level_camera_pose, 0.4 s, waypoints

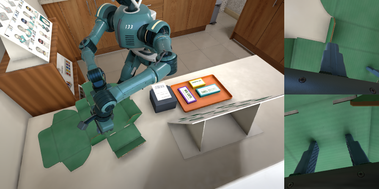R -226 701 494, 9 98 -15, 84 0 54, 50. L -211 604 295, -32 95 -4, -54 -14 83, 0. Base. Camera 717, -3 78 63, 100 4 0
R444675373509598485584500554050 L447651324468595496446486583000 B500500500

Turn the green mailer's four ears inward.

R444678373510599486584499554050 L430660313458590489447485583000
